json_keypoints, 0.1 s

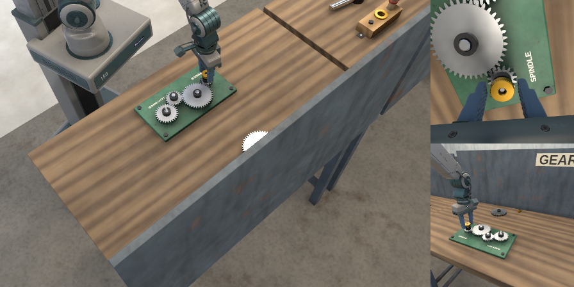R 504 80 65, -1 1 -100, -89 45 1, 41. Camera 1015 -685 1132, -27 44 -85, 85 53 0
{"arm": {"points": [504.7, 79.2, 185.2, 531.0, 66.3, 64.9, 477.1, 93.7, 65.4]}}

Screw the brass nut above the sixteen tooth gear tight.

{"arm": {"points": [503.5, 79.5, 185.0, 533.9, 81.9, 65.1, 473.6, 77.3, 65.0]}}
